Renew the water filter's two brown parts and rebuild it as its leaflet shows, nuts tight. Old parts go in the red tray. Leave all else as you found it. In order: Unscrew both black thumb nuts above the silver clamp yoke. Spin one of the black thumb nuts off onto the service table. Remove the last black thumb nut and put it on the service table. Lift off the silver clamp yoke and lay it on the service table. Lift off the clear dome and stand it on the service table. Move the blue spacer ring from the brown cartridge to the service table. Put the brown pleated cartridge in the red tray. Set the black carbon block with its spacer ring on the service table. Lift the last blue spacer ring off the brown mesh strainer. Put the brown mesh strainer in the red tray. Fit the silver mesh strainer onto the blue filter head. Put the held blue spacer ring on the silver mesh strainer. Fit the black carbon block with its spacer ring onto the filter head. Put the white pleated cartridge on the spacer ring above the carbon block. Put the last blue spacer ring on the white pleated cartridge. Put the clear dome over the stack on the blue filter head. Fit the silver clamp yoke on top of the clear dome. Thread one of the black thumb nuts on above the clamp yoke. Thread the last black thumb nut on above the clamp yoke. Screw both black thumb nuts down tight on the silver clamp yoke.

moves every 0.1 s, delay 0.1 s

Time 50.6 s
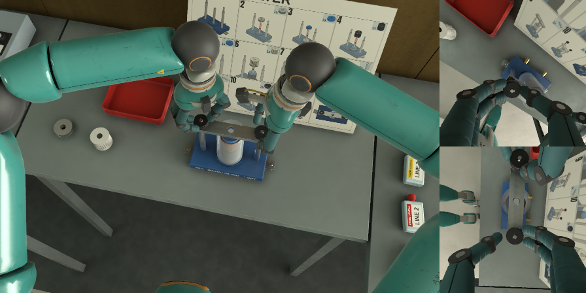C567 R524684334481598504522500598034t500474645i512525646m488525647e594639287 L494685341501600500590499544020t500519645i512483646m488483646e423626319

R499501501490556498500t500503500i500496500m500496500e494488500 L497499503498443497500
R499501501491556498500t500504500i500495500m500495500 L497499503497443497500t500478490
R498501501492552498500m500495500 L496499503496444497500
R499501501495533499500t500504500i500495500m500495500 L496499502495444497500t500479491e495488493
R499501500t500504500i500501500m500496500 L496499502495444498500
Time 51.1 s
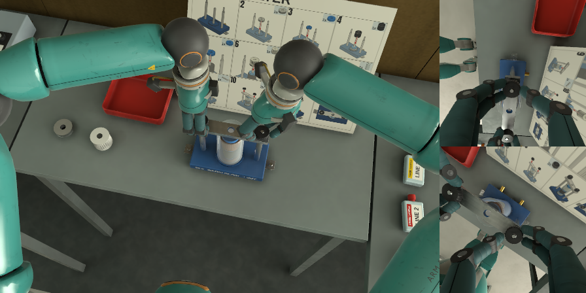C567 R524685334488599503594511532026t500478645i512521647m488521647e590634288 L494685341508600498508502600020t500519645i512482646m488482646e420622316

R499500499500502500500t500501501i500501500m500500499 L496499501494444499500t500480491
Rt500510496i500491497m500491497 L497499501494444500500
Rt500522490i500480493m500482493 L497499501494443500500
Rt500523489i500479492m500480492 L497499500494444501500t500486495i500515495m500515495
R500500500t500519492i500482494m500484494 L498499500494444501500t500496499i500505499m500505499
